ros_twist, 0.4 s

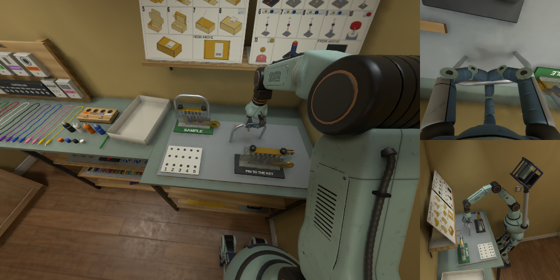R 539 63 150, 1 0 -100, 37 93 0, 8, tips 0 -12 129, 6 -1 130, -17 9 131. Base. Camera 47 217 665, 60 6 -80, 10 -100 0

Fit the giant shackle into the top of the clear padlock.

twist: {linear: {x: -0.005, y: -0.002, z: 0.055}, angular: {x: 0.00, y: 0.00, z: 0.00}}
gripper: {position: 0.000}
thumb: {thumb_x: 0.000, thumb_y: 0.000, thumb_z: 0.000}
index: {index_x: 0.000, index_y: 0.000, index_z: 0.000}
middle: {middle_x: 0.000, middle_y: 0.000, middle_z: 0.000}
cmd_vel: {linear: {x: 0.000, y: 0.000}, angular: {z: 0.000}}
